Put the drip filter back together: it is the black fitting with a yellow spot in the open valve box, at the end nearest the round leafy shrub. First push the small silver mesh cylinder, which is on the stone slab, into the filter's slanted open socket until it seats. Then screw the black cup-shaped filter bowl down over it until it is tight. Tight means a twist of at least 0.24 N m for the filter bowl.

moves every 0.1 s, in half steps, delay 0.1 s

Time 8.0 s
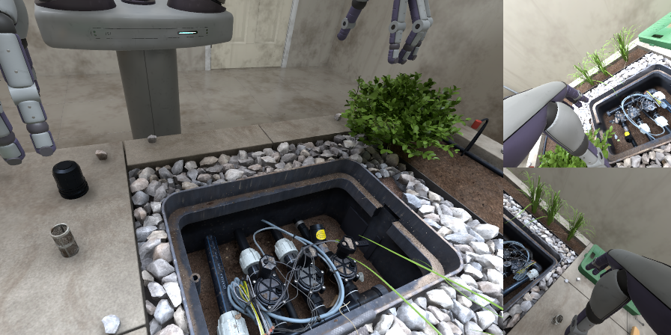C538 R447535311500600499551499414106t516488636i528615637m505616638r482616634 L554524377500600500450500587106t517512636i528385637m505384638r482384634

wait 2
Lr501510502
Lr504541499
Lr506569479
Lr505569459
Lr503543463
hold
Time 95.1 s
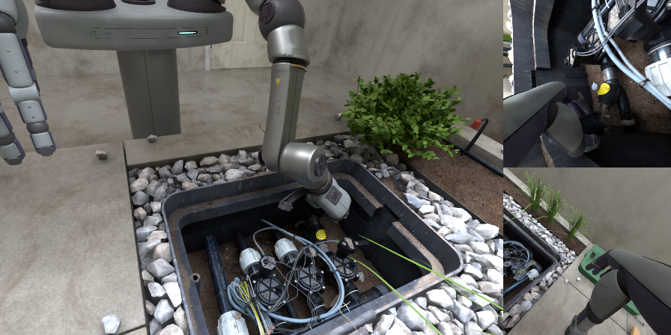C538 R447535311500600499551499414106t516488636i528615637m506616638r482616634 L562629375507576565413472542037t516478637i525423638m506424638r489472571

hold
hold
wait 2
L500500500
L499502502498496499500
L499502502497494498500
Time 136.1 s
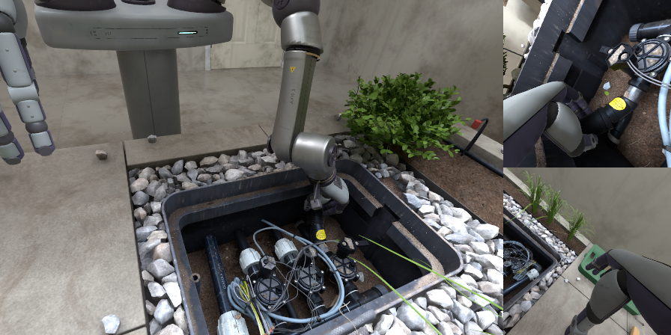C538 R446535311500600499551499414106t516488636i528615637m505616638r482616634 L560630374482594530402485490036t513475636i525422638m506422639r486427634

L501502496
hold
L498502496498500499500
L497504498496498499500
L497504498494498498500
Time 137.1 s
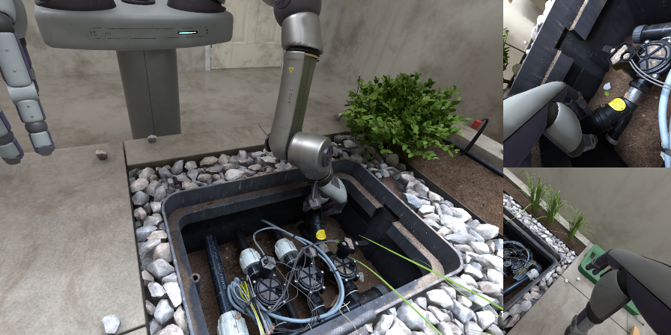C538 R446535311500600499551499414106t516488636i528615637m505616638r482616634 L559632374484596524402487487036t512475636i525423638m505422639r486426634

L500498500500500500500t508460485
hold
hold
R500500500 L500502497
hold
hold
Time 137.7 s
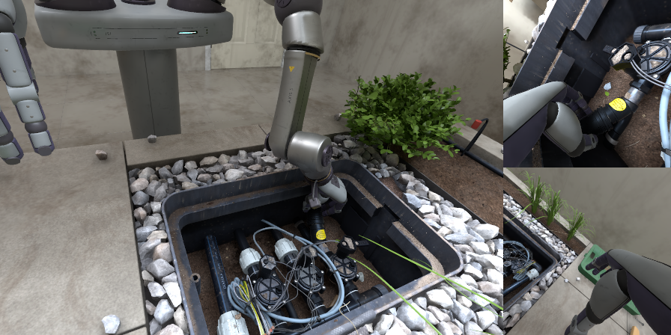C538 R446535311500600499551499414106t516488636i528615637m506616638r482616634 L559632374484596524402487487036t513475636i525422638m506422639r486427634

L500498500496502502500
L502496504496506505500
L502494504501506506500
L503494500505504504500
L502494497504504501500
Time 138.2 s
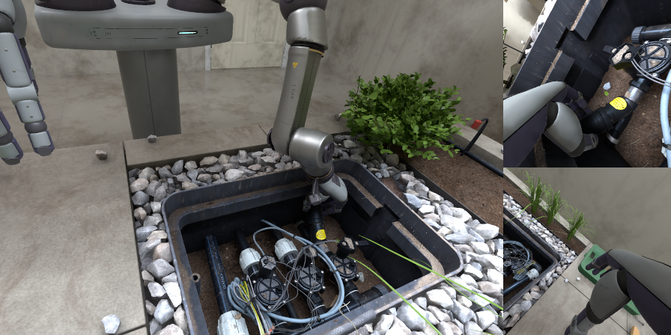C538 R446535311500600499551499414106t516488636i528615637m506616638r482616634 L559631375482595524402484490036t514475636i525422638m505422639r486427634

L501498498
L502500497
hold
L501500496
hold
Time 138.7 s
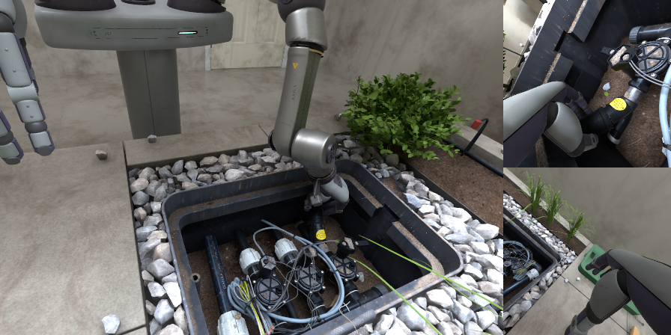C538 R446535311500600499551499414106t516488636i528615637m505616638r482616634 L560630374482595526402484491036t514475636i525422638m505422639r486427633

L500502497
L498502499
L497504500
L498504503500498500500
L498504503
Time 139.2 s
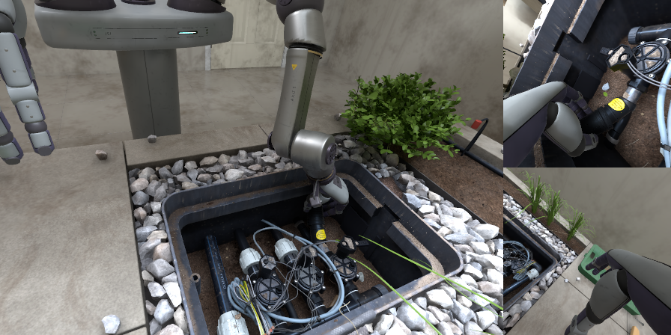C538 R446535311500600499551499414106t516488636i528615637m505616638r482616634 L559631374483595526402484491036t514475636i525422638m505422639r486427634

hold
hold
hold
L499502502497500500500
L499502502496498499500
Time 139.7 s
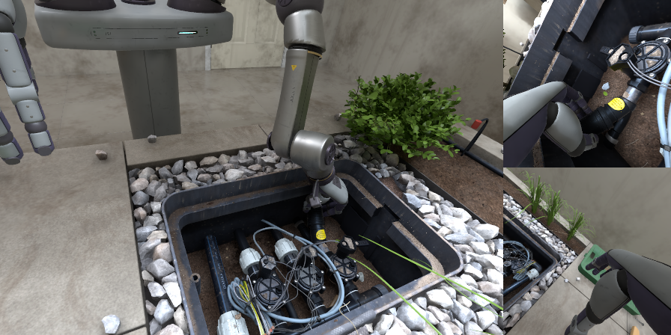C538 R446535311500600499551499414106t516488636i528615637m506616638r482616634 L559631374482595525402484490036t515475636i525422638m506422639r486428634

L497504500t504460485
L498504499497498498500
L498504499496498499500
L498502499496498499500
L500502497
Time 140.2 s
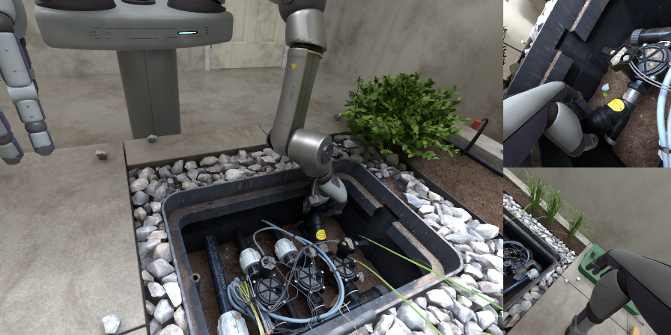C538 R446535311500600499551499414106t516488636i528615637m506616638r482616634 L559632374483596521402485489036t514475636i525422638m505422639r486427634

L500502497498500499500
L501502496
L499502494
L499502494
hold
